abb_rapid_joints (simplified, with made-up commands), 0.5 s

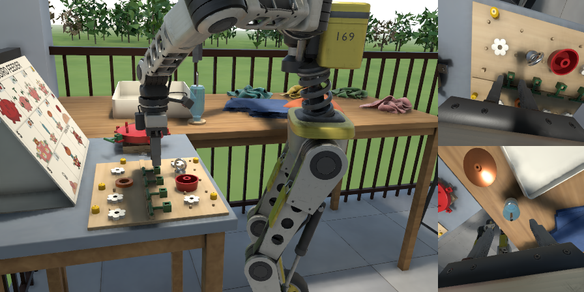R joints 128 61 -123 121 -74 82 -127, 368 -258 1047, 0 0 -100, 0 -100 0, 76. L joints 94 57 -123 111 -99 61 -103, 385 265 850, 0 0 -100, -36 93 0, 32. Torso joints 445. Base. Camera 157 1058 1163, 9 -94 -32, -99 -10 3
T_ROB_R: MoveAbsJ [128.5,61.3,-123.5,120.6,-74.3,82.3,-127.0], v10, fine, tool0;
T_ROB_R: g_MoveTo 76.0;
T_ROB_L: MoveAbsJ [93.8,56.6,-123.2,110.7,-99.2,61.2,-103.2], v10, fine, tool0;
T_ROB_L: g_MoveTo 32.0;
Set_torso [445.2];
Set_base [0.0,0.0,0.0];

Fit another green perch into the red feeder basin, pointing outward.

T_ROB_R: MoveAbsJ [128.5,61.2,-123.5,120.6,-74.2,82.4,-127.0], v10, fine, tool0;
T_ROB_L: MoveAbsJ [92.3,55.8,-123.4,109.6,-100.0,60.0,-102.6], v20, fine, tool0;
Set_base [-0.1,0.0,0.0];
